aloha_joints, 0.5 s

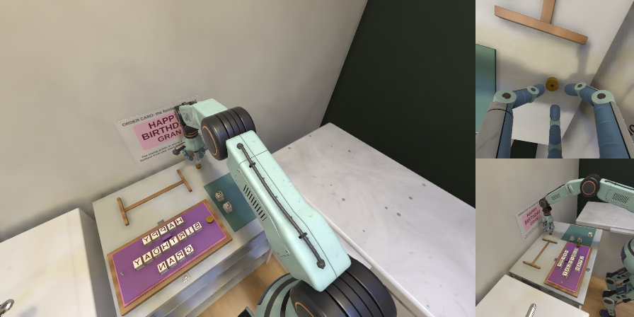R joints 3 60 52 0 62 11, 660 -33 870, 0 -1 -100, 97 -24 0, 37, tips 0 -26 146, 23 13 146, -22 14 147. Torso joints 292. Base. Camera 38 165 1544, 56 -39 -73, -57 -82 0
[0.046, 1.046, 0.902, 0.000, 1.077, 0.192, 0.26, 0.000, -0.026, 0.146, 0.023, 0.013, 0.146, -0.022, 0.014, 0.147, 0.292, 0.000, 0.000, 0.000]

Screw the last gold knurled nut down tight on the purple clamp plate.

[0.045, 1.057, 0.906, -0.002, 1.054, 0.191, 0.26, 0.000, -0.027, 0.147, 0.024, 0.014, 0.146, -0.023, 0.014, 0.146, 0.292, 0.000, 0.000, 0.000]
